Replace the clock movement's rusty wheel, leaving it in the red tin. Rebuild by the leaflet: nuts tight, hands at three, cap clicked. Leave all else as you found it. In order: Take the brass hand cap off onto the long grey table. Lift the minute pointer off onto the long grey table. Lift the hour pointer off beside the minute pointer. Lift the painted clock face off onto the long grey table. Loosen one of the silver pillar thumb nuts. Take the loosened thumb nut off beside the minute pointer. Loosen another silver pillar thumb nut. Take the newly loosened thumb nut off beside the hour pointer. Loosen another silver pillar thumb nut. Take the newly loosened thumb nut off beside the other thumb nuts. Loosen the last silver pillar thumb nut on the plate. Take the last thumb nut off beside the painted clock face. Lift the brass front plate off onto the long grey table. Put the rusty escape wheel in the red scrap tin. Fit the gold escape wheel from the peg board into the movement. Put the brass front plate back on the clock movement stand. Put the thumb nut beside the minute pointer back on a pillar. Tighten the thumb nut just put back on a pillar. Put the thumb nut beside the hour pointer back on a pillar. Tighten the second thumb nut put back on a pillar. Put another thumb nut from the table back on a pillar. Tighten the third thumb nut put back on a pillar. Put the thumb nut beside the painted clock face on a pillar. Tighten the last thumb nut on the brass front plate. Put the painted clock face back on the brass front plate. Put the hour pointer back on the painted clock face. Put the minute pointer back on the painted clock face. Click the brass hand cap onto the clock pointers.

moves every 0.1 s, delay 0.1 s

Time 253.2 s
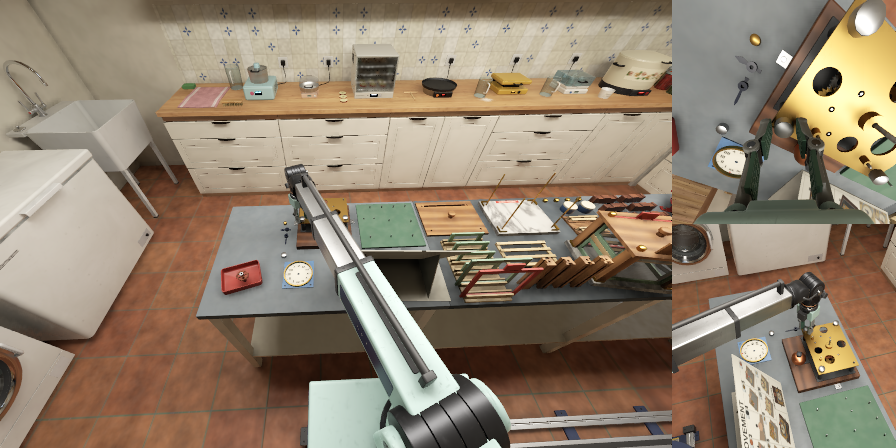C548 R466695444500600500578500563031e475636421 E498548

R500500500500435500500
R500500500500429500500
R500500500500428500500
R500500500500428500500
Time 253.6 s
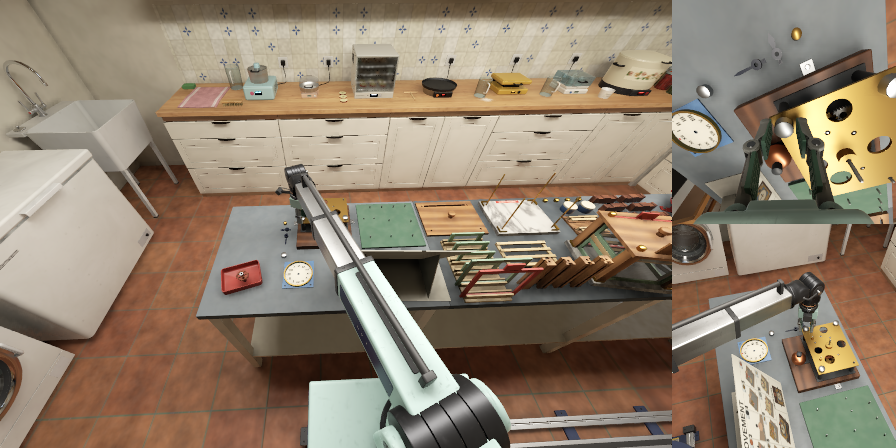C548 R466695444500600500512500599031e475636421 E498548

R500500500500428500500
R500500500500427500500
R500500500500427500500
R500500500500427500500
